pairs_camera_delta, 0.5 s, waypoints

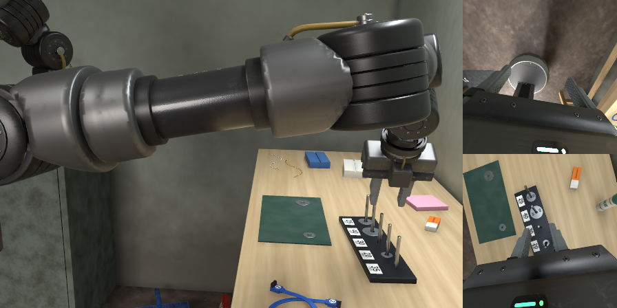R 281 79 856, 6 71 70, 99 5 -13, 37. L -355 2 965, -2 97 26, 97 7 -21, 110. Camera 399, 1 -97 -26

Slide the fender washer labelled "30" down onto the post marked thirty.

R: position x=+1 y=-18 z=+117 rotation rx=+0.2 ry=-0.1 rz=-0.2 | L: position x=-1 y=+0 z=+0 rotation rx=+0.0 ry=+0.0 rz=-0.1
